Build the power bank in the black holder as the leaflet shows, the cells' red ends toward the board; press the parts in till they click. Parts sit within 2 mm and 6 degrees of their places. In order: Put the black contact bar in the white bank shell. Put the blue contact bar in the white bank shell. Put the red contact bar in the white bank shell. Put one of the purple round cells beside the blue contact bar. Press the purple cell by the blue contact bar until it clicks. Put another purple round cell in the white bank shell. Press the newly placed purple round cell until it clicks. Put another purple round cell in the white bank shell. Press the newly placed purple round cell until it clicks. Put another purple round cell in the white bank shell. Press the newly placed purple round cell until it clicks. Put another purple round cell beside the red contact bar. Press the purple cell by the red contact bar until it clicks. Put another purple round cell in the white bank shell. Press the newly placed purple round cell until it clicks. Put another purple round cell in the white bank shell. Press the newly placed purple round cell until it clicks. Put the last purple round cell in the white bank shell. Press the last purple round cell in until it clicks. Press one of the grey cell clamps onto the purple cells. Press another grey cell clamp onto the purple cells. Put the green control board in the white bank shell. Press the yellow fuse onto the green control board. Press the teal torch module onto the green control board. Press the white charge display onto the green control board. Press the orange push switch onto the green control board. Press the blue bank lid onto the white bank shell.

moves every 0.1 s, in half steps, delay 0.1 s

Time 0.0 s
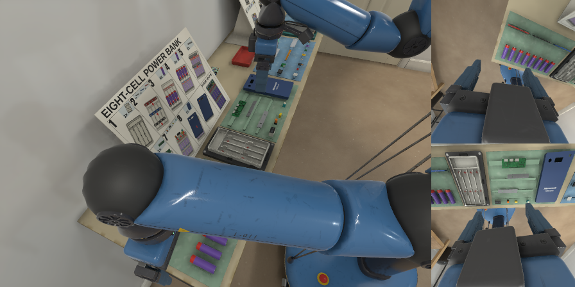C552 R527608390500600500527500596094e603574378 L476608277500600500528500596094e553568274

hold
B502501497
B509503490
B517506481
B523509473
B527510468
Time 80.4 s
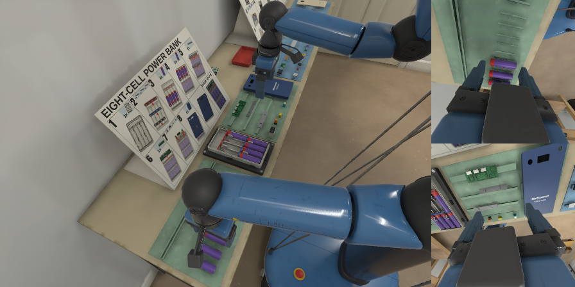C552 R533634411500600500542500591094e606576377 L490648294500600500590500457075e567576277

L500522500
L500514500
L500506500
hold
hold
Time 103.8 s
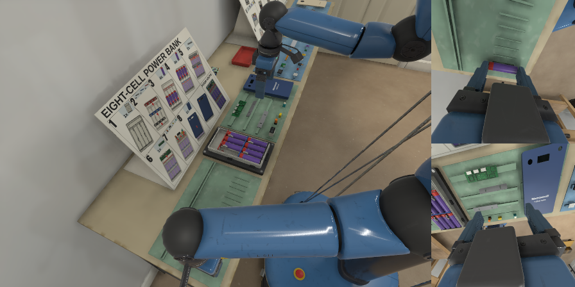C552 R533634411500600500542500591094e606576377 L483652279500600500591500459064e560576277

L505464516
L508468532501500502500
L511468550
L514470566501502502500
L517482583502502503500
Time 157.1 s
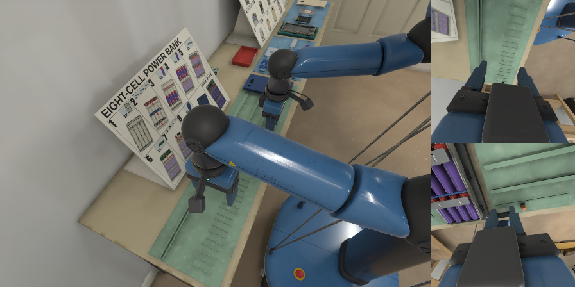C552 R535647379500600500542500591027e614576375 L492627311500600500591500458069e565576278

R434470488
R419482485
R407492482
R401496481
R404498482
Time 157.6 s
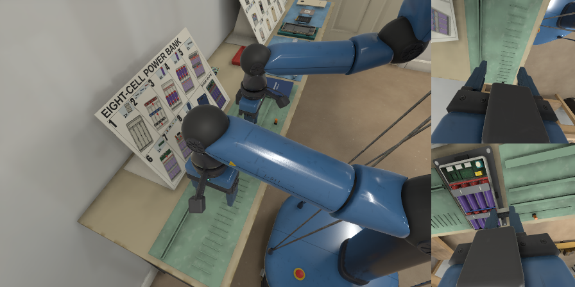C552 R516642375500600500542500591027e595575375 L492627311500600500591500458069e565576278

R416502484
R433506486
R451510490
R465514494
R482516496
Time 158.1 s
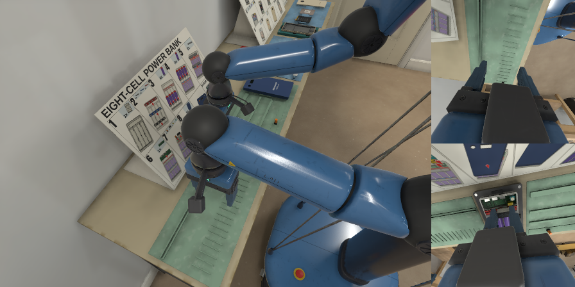C552 R495643371500600500542500591027e573568374 L492627311500600500591500458069e565576278

R496516498
R500514500
R500508500
R500504500
hold
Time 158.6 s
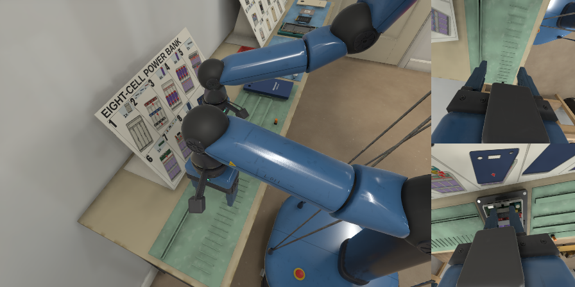C552 R493647371500600500542500591027e570566374 L492627311500600500591500458069e565576278

hold
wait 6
R500502500501500502500
R500504500
R502506499
R500506500
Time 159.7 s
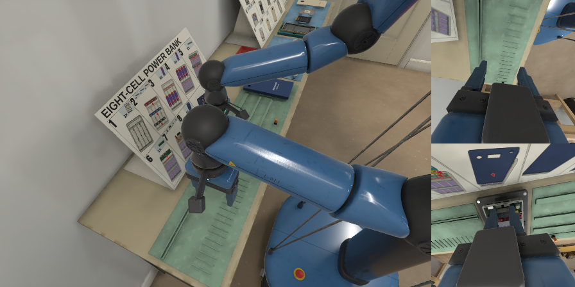C552 R493648371499600500542500591027e570567374 L492627311500600500591500458069e565576278

R500506500
R502506499
hold
hold
hold
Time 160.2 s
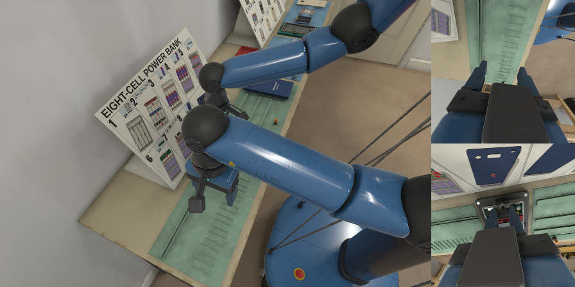C552 R492649371499600500542500591027e569566374 L492627311500600500591500458069e565576278

R502500499500500500515
R502500499500500500506
hold
hold
hold
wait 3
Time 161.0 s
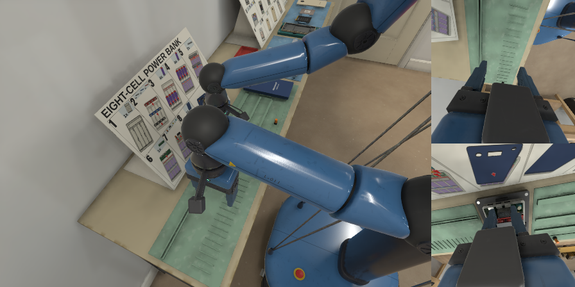C552 R493649371499600500542500591033e569566374 L492627310500600500591500458069e565576278

hold
R500490500
R503480500
R515478506
R528480513
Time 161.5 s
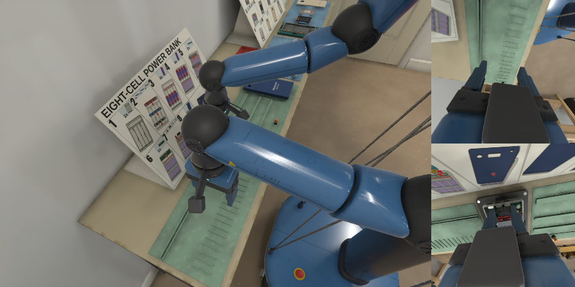C552 R493647371499600500542500591033e571567374 L492627311500600500591500458069e565576278

R545482518
R556484522500502500484
R571490528
R582498532
R587502536
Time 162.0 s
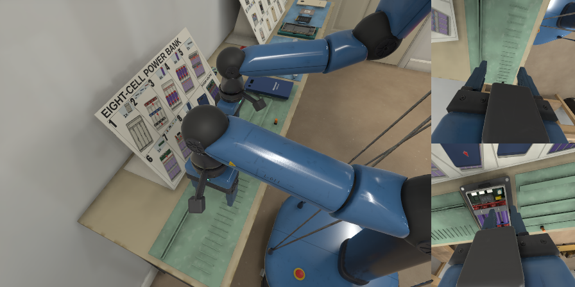C552 R506642376499600500542500591033e586573375 L492627311500600500591500458069e565576278

R587502536500500497500
R587502536
R584504536
R574508529
R560512524
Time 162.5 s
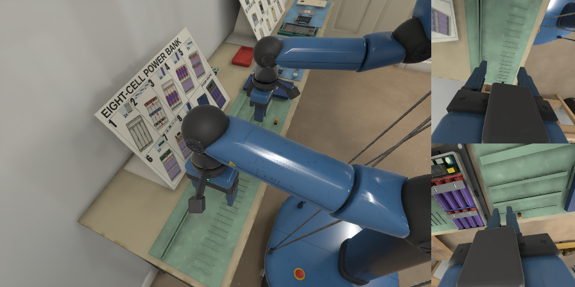C552 R529643386499600500542500591017e609576376 L492627311500600500591500458069e565576278

R543512519
R530510512
R517510505
R504510502
hold
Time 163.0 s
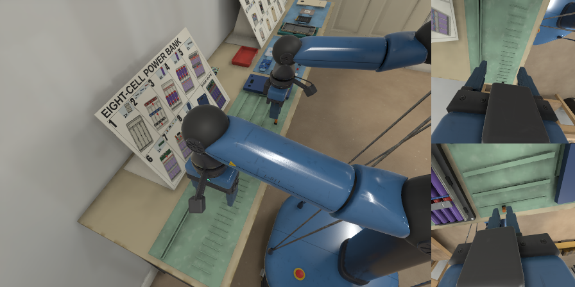C552 R540646390500600500542500591017e618576374 L492627311500600500591500458069e565576278

hold
hold
hold
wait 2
R500512500
R500522500
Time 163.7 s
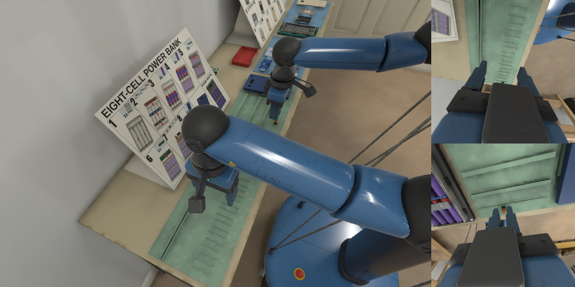C552 R540647390500600500542500591017e618576374 L492627311500600500591500458069e565576278

R500520500
R500514500
hold
R500502500
R500500500500500500483
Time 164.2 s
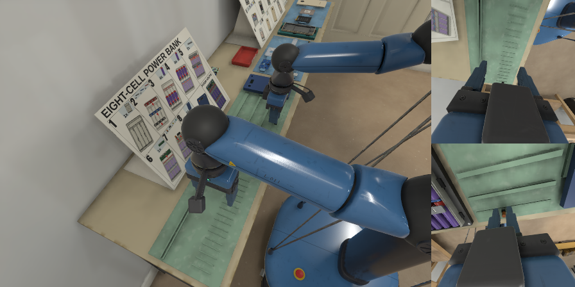C552 R540651390500600500542500591017e617576374 L492627311500600500591500458069e565576278

hold
hold
hold
hold
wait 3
R500484500
